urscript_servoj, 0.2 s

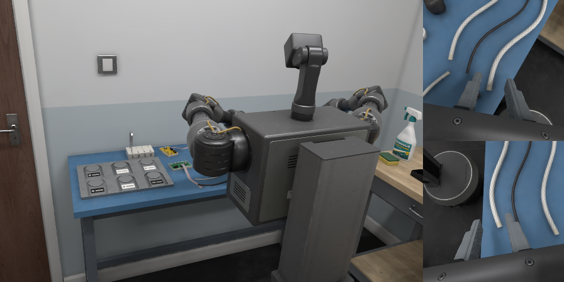R joints 101 55 -133 72 -54 48 -169, 507 -463 64, -10 52 -85, 98 19 0, 36. L joints 91 -12 -113 76 -38 -4 -71, 519 -204 63, 17 -50 -85, -95 -32 0, 36. Torso joints 762. Base. Camera -722 644 810, 83 -40 -39, -40 -91 6
servoj([1.7588, 0.9609, -2.3141, 1.2496, -0.9344, 0.8311, -2.9558]) # right
rq_move(172) # right
servoj([1.5869, -0.2112, -1.9683, 1.3337, -0.6599, -0.0738, -1.2432]) # left
rq_move(172) # left
set_torso([0.762])
set_base([0.000, 0.000, 0.0000])

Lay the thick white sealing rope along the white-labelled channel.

servoj([1.7588, 0.9559, -2.3197, 1.2437, -0.9355, 0.8377, -2.9662]) # right
servoj([1.5876, -0.2115, -1.9682, 1.3346, -0.6602, -0.0741, -1.2436]) # left
